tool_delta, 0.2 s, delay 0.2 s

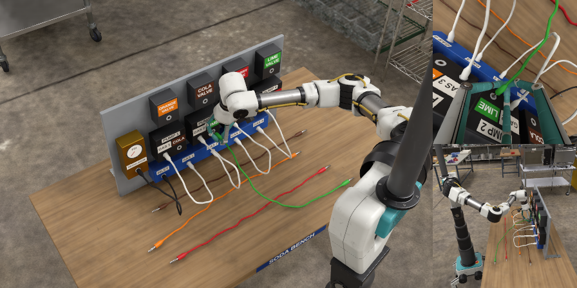R -6 1327 1274, -16 97 18, -74 0 -67, 0, tips 0 -9 197, 3 -2 196, 1 5 195. Base. Camera 1492, -1 73 69, 100 1 0

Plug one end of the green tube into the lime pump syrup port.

R500500499500495500531t500487502i516513504m482505504 B500500500
